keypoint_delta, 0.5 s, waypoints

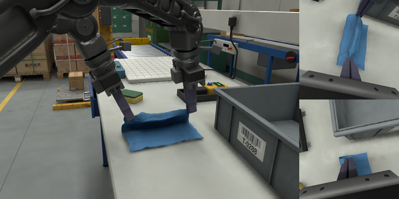R 123 282 697, 16 97 21, 28 16 -95, 2. L -58 285 646, 39 91 11, 28 0 -96, 2. Camera 359, 0 35 94, 100 0 0

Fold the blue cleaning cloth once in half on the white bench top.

R500469500497498507495498516 L500470498499500504501500496
